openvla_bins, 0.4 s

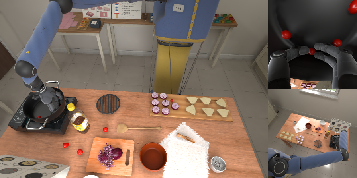R -489 118 1031, 22 61 76, -14 -75 65, 14, tips 0 -21 159, 15 14 159, -15 17 160. Base. Camera 970, -3 -64 -77

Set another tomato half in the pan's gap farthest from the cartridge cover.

128 121 120 128 128 128 40 128 124 128 128 132 128 128 133 128 128 128 128
